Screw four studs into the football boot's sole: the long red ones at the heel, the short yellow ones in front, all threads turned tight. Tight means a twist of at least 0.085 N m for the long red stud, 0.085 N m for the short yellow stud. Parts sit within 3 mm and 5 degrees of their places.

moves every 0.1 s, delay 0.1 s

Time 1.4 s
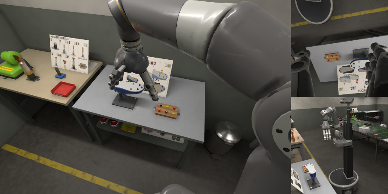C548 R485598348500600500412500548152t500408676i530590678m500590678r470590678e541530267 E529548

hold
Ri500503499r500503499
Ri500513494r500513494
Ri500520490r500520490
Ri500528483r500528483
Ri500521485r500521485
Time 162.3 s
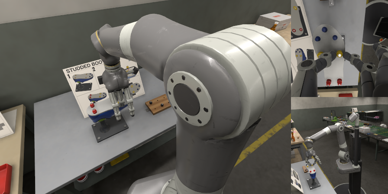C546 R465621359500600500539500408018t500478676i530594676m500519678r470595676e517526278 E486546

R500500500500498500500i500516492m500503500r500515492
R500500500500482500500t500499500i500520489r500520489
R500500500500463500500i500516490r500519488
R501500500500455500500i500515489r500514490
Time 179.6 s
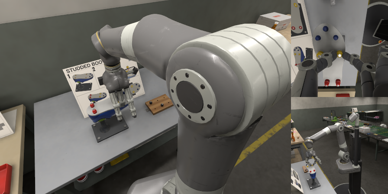C546 R465621359500600500539500408013t500481676i530608670m500517678r470595676e517526279 E486546

R500498500t500498500m500502500
Rt500497499m500503499
hold
Rt500497500i500507495m500502500r500512494
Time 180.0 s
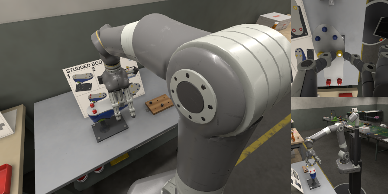C546 R465621359500600500539500408018t500479675i530608670m500520677r470595676e517526279 E486546

R500500500500493500500t500497501i500511491m500502501r500519489
R501500500500474500500i500511491r500522486
R501501500500459500500i500509492r500516489
R500501500500454500500m500501500r500511491
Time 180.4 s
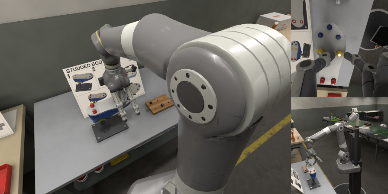C546 R465621359500600500569500428022t500476676i530615665m500522678r470617663e518526279 E486546

R500500500500453500500t500499500r500507495
R500500500500453500500i500508494
R500500500500453500500
R500500500500454500500i500505496r500501499
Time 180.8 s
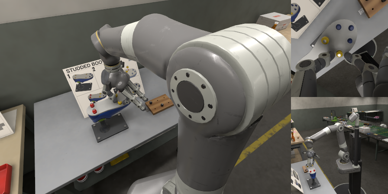C546 R465621359500600500600500493024t500475676i530621660m500522678r470624657e518527279 E486546

R500500500500454500500i500504497
R500500500500453500500
R500500500500453501500
R500500500500454501500i500501499
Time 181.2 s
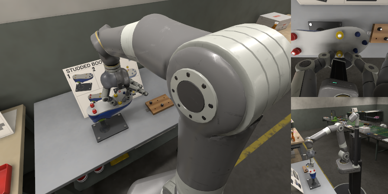C546 R465621359500600500579500561024t500475676i530623658m500522678r470625657e518526279 E486546

R501500500500454500500
R500500500500454500500
R500500500500453500500
R500500500500453500500
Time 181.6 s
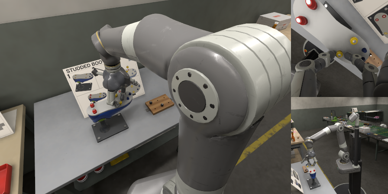C546 R465621359500600500518500598024t500475676i530623658m500522678r470625657e518526279 E486546

R500500500500454500500
R500501500500454500500
R500501500500454500500
R500500500500454500500
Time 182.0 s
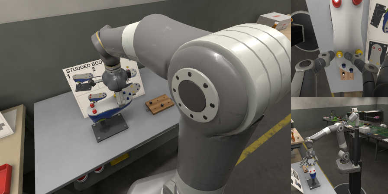C546 R465621359500600500448500586023t500475676i530623658m500522678r470625657e518526279 E486546

R500500500500454500500
R501500500500466500500
R501500500500485500500
hold
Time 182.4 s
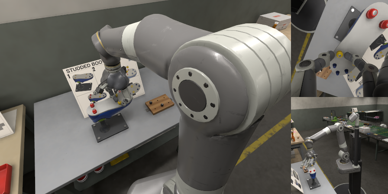C546 R465621359500600500414500551023t500475676i530623658m500522678r470625657e518526279 E486546

Rt500501500
Rt500505500m500496500
hold
Rt500505500m500496500
Rt500505500m500496500
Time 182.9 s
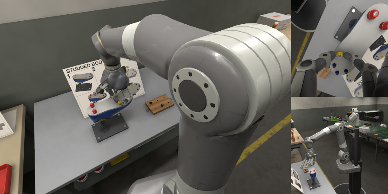C546 R465621359500600500414500551017t500479676i530623658m500520678r470625657e518526279 E486546

Rt500501500m500499500
Rt500505498i500500499m500493497r500498502
R500500500500513500500i500498502r500494505
R500500500500532500500t500506498i500497502m500492497r500493506
R500500500500543500500t500506498i500498501m500492498r500492506
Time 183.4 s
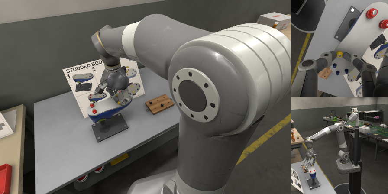C546 R465621359500600500423500564014t500481676i530620661m500518677r470621660e518526279 E486546

R500500500500547500500i500498502m500490497r500492506
R500500500500547500500t500507498i500499500m500489497r500492506
R500500500500546500500t500508497i500500499m500488496r500493505
R500500500500547500500t500509497i500498501m500487496r500493504
